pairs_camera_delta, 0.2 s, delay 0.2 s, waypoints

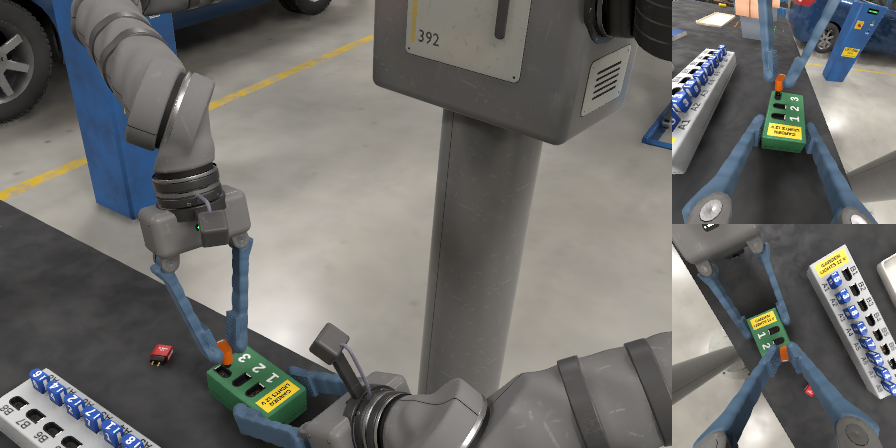R -120 126 706, 14 93 33, -83 29 -48, 10. L -65 189 710, -64 7 76, 69 -38 61, 59. Camera 560, 0 -85 -53

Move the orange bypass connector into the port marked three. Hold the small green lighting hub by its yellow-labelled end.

R: position x=-5 y=+6 z=+7 rotation rx=-0.3 ry=-9.9 rz=-6.2 grip=-10 | L: position x=+1 y=+4 z=+3 rotation rx=-0.2 ry=+0.2 rz=-0.1 grip=-10
